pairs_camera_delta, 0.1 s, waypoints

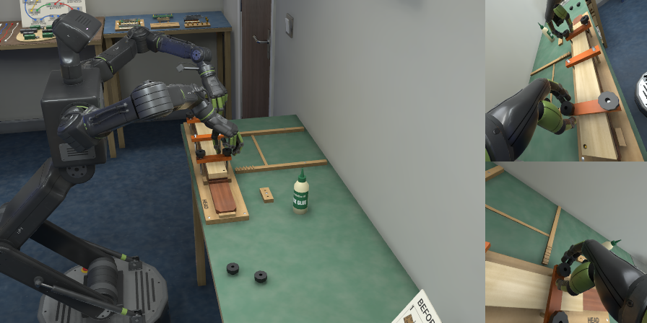R -53 -37 1744, 0 88 48, 100 3 -5, 37, tips 15 20 125, 24 72 126, 6 73 125, -10 40 66, -22 39 60. L -115 -188 2021, 0 87 50, -52 -42 74, 37, tips 15 -21 124, 24 -73 126, 6 -73 125, -10 -40 66, -21 -39 59. Base. Camera 916, 0 -87 -48

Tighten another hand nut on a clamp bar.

R: position x=+1 y=+1 z=-1 rotation rx=-0.1 ry=-16.1 rz=-8.8 thumb thumb_x=+1 thumb_y=+0 thumb_z=+0 index index_x=+0 index_y=+0 index_z=-1 middle middle_x=+0 middle_y=+0 middle_z=+0 ring ring_x=+0 ring_y=-1 ring_z=+0 little little_x=+0 little_y=+0 little_z=-1 | L: position x=+0 y=+0 z=-2 rotation rx=-0.5 ry=-16.3 rz=-9.3 grip=-1 thumb thumb_x=+0 thumb_y=-1 thumb_z=+0 middle middle_x=+0 middle_y=+0 middle_z=+0 ring ring_x=+0 ring_y=+0 ring_z=-1 little little_x=+0 little_y=+0 little_z=+0 | base forward=+0 left=+1 turn_left=+0.0
